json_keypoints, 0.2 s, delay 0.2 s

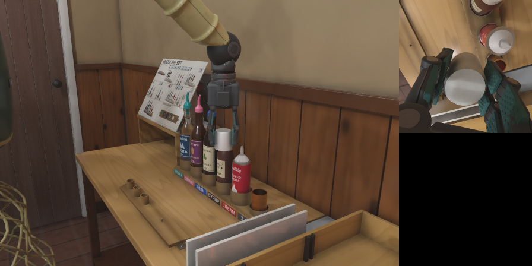R 747 -507 238, 0 -1 -100, 89 -46 0, 45. Camera 364 -1266 481, 37 89 -26, 92 -39 -1
{"arm": {"points": [747.4, -506.8, 357.7, 718.6, -492.6, 237.6, 776.2, -522.3, 237.8]}}

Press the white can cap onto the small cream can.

{"arm": {"points": [809.2, -491.7, 359.2, 783.1, -478.5, 238.9, 836.8, -506.1, 239.4]}}
